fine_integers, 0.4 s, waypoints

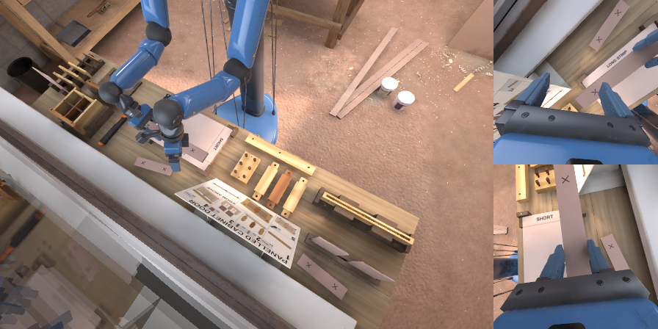R 548 -16 947, 0 62 -79, 100 0 0, 44. L 613 151 1034, 24 -13 -96, -78 -61 -11, 94. Base. Camera 721 562 1739, -27 -24 -93, -51 86 -7
54785,-1580,94703,-18393,-18353,-6379,4410,61282,15134,103392,27734,-13832,4383,9400,0,0,0

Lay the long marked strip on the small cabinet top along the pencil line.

54850,-1443,94702,-18393,-18350,-6368,3412,61350,15298,103320,27713,-13819,4392,9400,-537,-2322,-257
